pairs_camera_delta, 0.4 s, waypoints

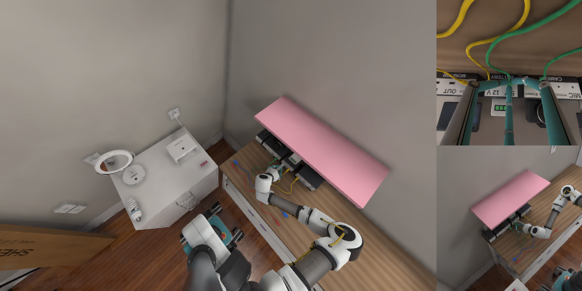R 430 150 1005, 65 -18 74, -34 -94 7, 7, tips 0 -6 199, 8 7 199, -12 6 200. Base. Camera 1759, 0 -47 -88

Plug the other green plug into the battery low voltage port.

position x=+5 y=-2 z=+0 rotation rx=+2.0 ry=-0.3 rz=+1.8 grip=-7 thumb thumb_x=+0 thumb_y=+9 thumb_z=-3 index index_x=-7 index_y=-10 index_z=-4 middle middle_x=+0 middle_y=+0 middle_z=-1 | base forward=+0 left=+0 turn_left=+0.0
